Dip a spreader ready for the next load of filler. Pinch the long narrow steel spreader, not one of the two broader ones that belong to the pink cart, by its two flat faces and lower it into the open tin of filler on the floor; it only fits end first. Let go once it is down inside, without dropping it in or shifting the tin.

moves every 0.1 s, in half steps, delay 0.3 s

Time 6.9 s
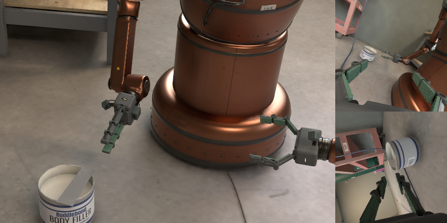C535 R469778596469525409508597524034e481687700 L578743571407511534530471591138e674697622

R480524448
R481516451
R485512456
R488510462
R489508470
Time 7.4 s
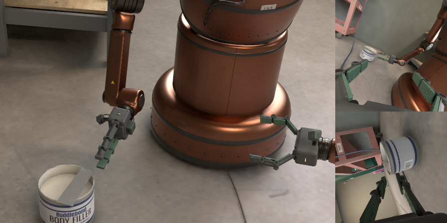C535 R466785588469525408509597524034e478692691 L578743571407511534530471591138e674697622

R493506479
hold
hold
R499500498500500500466
hold
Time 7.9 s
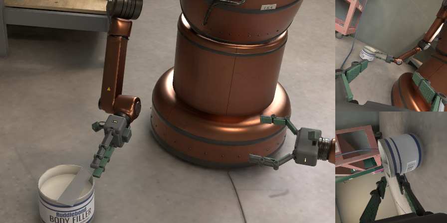C535 R463787581469526408509597524034e477695685 L578743571407511534530471591138e674697621

hold
hold
hold
hold
hold
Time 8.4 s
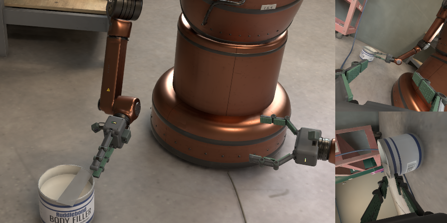C535 R463788581469526409509597524017e477695684 L578743571407511534530471591138e674697621

hold
hold
hold
R500498500
R500488500
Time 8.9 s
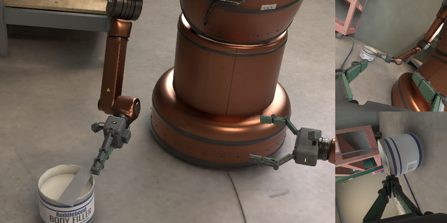C535 R463788581469526408509597524001e477695684 L578743571407511534530471591138e674697621

R500474500
R501456502
R501440502
R501428502
R498426501
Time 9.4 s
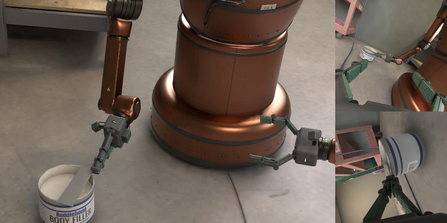C535 R463786580469525408509597524000e477694685 L578743571407511534530471591138e674697621

R498438501
R499456498
hold
R500490500
hold
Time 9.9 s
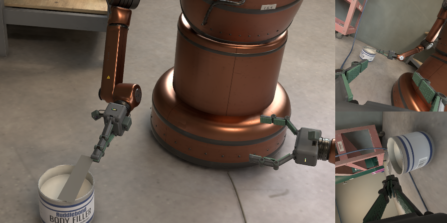C535 R463774581469527409509596525000e475688695 L578743571407511534530471591138e674697621

hold
hold
R496478500512490503500
R492456501526482504500
R484440503537474506500
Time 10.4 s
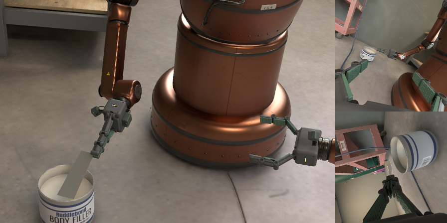C535 R463771581469526409509597524000e475687696 L578743571407511534530471591138e674697621

R480438504542470506500
R472446506542468506500
R466454506542468506500
R458462509542468506500
R454470509542468506500
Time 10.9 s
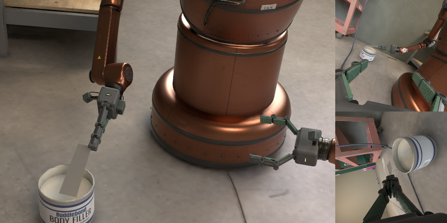C535 R460762581481545413501589546000e467676705 L578743571407511534530471591138e674697621

R450476511542468506500e414440483
R448484510542468506500e400436465
R446490510544468507500e389432446
R446498510544468507500
R448502510544470507500
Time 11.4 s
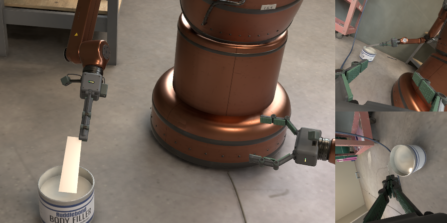C535 R452757583495566425488574566000e456667706 L578743571407511534530471591138e674697621

R449508509544470507500
R456514508544470507500
R460518509544468505500
R468522507544468505500
R476526506542470506500
